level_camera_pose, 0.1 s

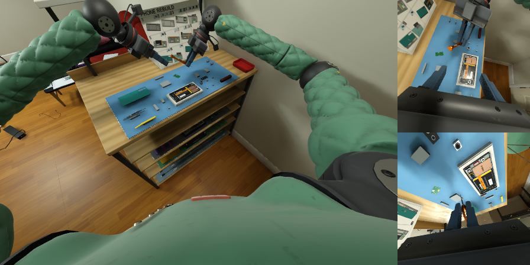R -56 374 675, -54 81 -22, 31 -6 -95, 12. L -162 290 564, 53 74 42, 62 0 -78, 78. Base. Camera 506, 0 83 55, 100 0 0
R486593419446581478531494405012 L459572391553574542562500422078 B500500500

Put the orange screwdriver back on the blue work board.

R493595427454588491510495401000 L463582391553574542562500422087
